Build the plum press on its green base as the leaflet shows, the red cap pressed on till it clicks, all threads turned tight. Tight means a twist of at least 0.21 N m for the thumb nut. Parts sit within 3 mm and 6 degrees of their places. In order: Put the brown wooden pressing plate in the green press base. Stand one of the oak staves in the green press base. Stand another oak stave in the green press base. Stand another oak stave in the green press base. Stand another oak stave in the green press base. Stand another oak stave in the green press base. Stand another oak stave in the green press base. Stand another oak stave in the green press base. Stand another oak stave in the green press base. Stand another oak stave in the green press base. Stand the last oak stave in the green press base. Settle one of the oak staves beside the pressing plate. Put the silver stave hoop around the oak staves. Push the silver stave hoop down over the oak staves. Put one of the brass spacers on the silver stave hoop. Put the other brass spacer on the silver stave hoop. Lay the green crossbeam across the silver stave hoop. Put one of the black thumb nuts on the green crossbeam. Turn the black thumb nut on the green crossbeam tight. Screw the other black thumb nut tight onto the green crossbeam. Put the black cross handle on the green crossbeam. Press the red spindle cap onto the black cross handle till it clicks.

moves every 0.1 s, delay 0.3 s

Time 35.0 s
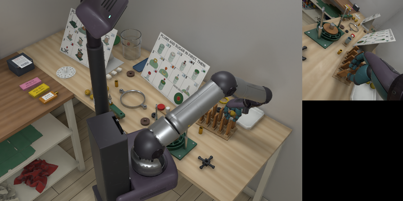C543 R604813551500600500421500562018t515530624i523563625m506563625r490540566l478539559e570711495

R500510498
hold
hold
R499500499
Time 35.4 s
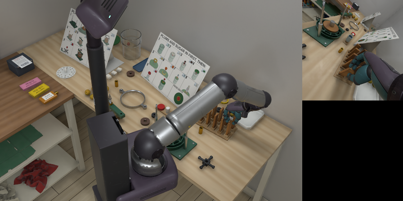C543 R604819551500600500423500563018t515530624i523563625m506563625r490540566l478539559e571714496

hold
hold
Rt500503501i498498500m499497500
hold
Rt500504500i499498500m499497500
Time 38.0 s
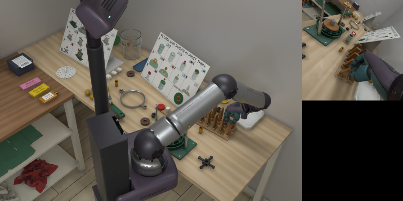C543 R604820551500600500423500563006t515537625i521559626m504557625r490540566l478539559e571715496

R490439500500515496500
R483445500500519494500e462444488
R476457501500520491500
R472468501500521489500
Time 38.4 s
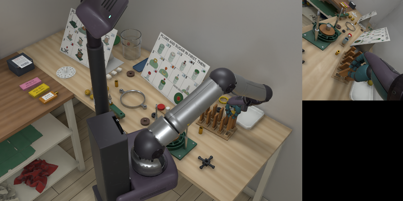C543 R604803551502600500429501570006t515537625i521559626m504557625r490540566l478539559e566701492

R470477501500520487500
R468484501501520487500
R467488501502520486500
R466491501503520486500
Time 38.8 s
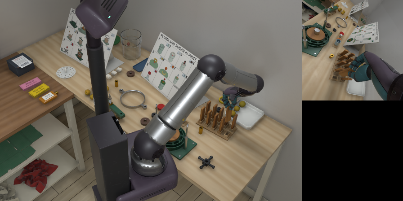C543 R596792552513599499446508584006t515537625i521559626m504557625r490540566l478539559e552685489

R465493501504520486500
R465494501505520487500
R464494501506521489500
R463493500507522492500
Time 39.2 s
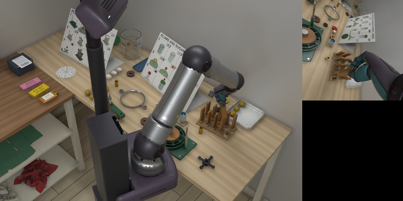C543 R587789553527596497467512594006t515537625i521559626m504557625r490540566l478539559e538675485

R462493501507522495500
R463493500507523499500
R464493500507522503500
R465493500508522506500e495494485
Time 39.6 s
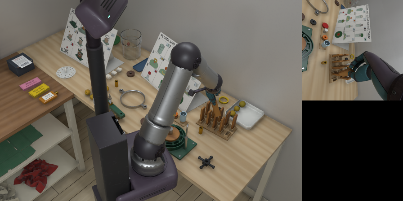C543 R575787553535593496491507599006t515537625i521559626m504557625r490540566l478539559e530669480

R467493500508521509500e495495488
R469493500507520511500e491495491
R470494500506520513500e486495496
R470494501506519514500e484495498
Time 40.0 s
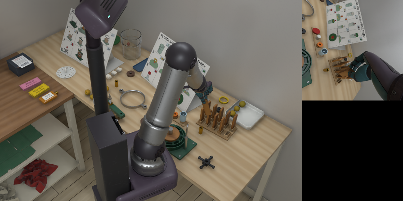C543 R564785554530595496515499599006t515537625i521559626m504557625r490540566l478539559e527667475

R470494501505520514500e486496497
R471494501504520514500
R469495501503520513500
R467499501503521512500
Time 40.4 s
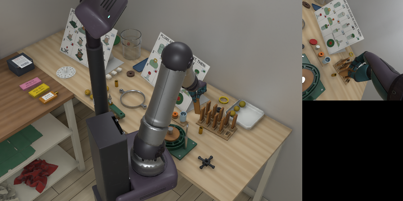C543 R555783555515599498536497593006t515537625i521559626m504557625r490540566l478539559e523665474

R466505501502522510500
R468512501501522507500
R477518500501516504500
R487520500
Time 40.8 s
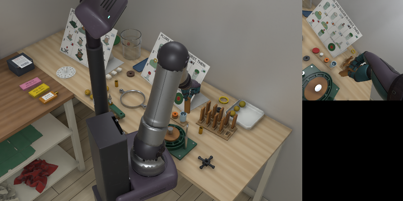C543 R544783555501600499557500582006t515537625i521559626m504557625r490540566l478539559e520665474

R495515499
R499508499
hold
hold
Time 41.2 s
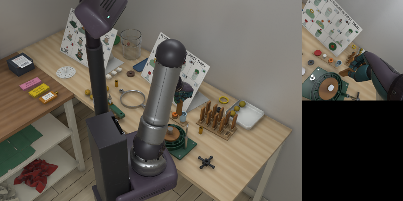C543 R538788556498600500567502574006t515537625i521559626m504557625r490540566l478539559e519666478

hold
hold
R500500498499496500500
R500501498499492500500
R500504498499492500500
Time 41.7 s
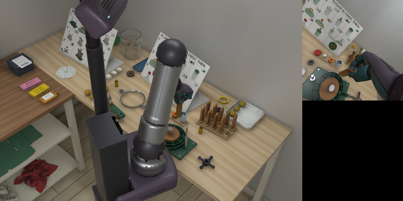C543 R538789556498600500568502574006t515537625i521559626m504557625r490540566l478539559e520667480

R500510498
R499523498
R499536498
R500546498
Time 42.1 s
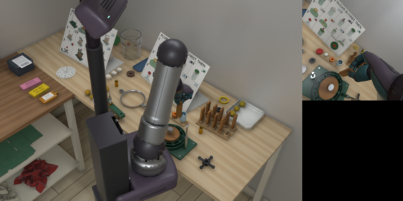C543 R539790556498600499562502578006t515537625i521559626m504557625r490540566l478539559e521667480

R500549499
R499543499
R498533499
R498525499
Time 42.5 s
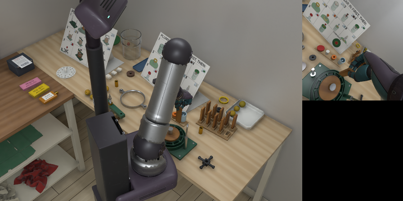C543 R539803555498600498562503579006t515537625i521559626m504557625r490540566l478539559e528673491

R499521499
R499519499
R499517499
R499512499
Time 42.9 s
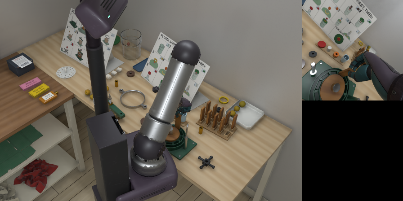C543 R538813555498600498562503579006t515537625i521559626m504557625r490540566l478539559e535680498

hold
hold
hold
hold
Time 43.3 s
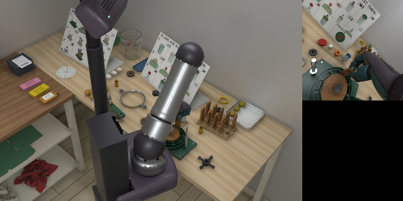C543 R538817556498600499562502579006t515537625i521559626m504557625r490540566l478539559e538684501

Rt499501499i500498499m500498499
Rt500501500i500501500m500500501
Rt500498500i500503500m500502500
Rt500497500i500505500m500505500
Rt500492499i500506500m500508499
Rt500494499i501503500m501506500
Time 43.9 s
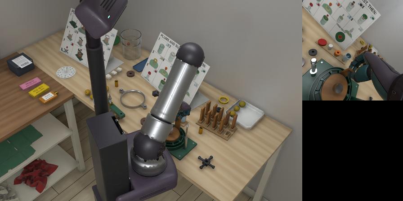C543 R538818556498600499562502579009t515535625i521560626m504558625r490540566l478539559e538684501

Ri502501500m501502501
Rt500499500m501499501
R501491499500499500500t500501500m501499501
R504478499500497499500m501500500
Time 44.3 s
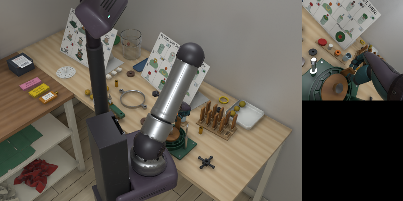C543 R538818555498600499562502579021t515529624i522564625m505565625r490540566l478539559e538684501

R511470500501492499500
R521472501501485500500
R531480501500480500500
R538489501500476500500
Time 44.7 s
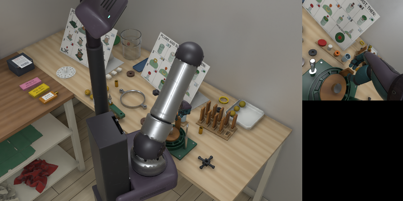C543 R539814556498600498560502580020t515530624i523564625m506564625r490540566l478539559e537682499

R540495501500475500500
R542498501501475500500
R542499501501475500500
R543500501501475500500
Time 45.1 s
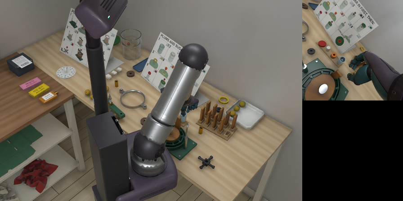C543 R550808557499600498539502592019t515530624i523564625m506564625r490540566l478539559e543679488

R543500501501475500500
R544500501501475500500
R544500501501475500500
R543500501501475500500
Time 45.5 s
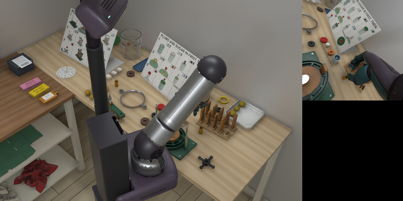C543 R561808558499600498516502599019t515530624i523564625m506564625r490540566l478539559e554683481

R543500501501475500500e531532484
R543500501501475500500
R543500502501475500500
R542501502501475500500
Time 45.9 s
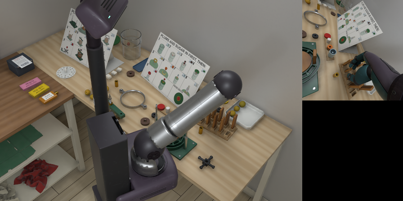C543 R577809559500600499485501599019t515530624i523564625m506564625r490540566l478539559e570695471

R543501501501475500500
R543501501501475500500
R542500501500475500500
R542500502500475500500
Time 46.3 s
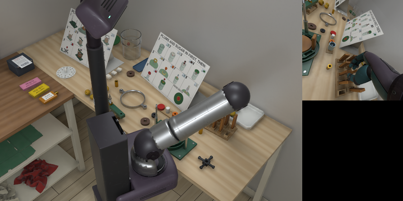C543 R588809560500600499462500592019t515530624i523564625m506564625r490540566l478539559e576703470

R542500502500475500500
R542501502500475500500
R535505501500479500500
R522511500500486500500
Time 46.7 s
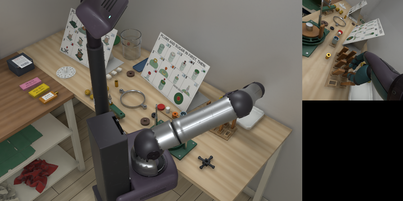C543 R604809561500600500435500576019t515530624i523564625m506564625r490540566l478539559e582719475

R510513499
R503510498
R500505498
hold
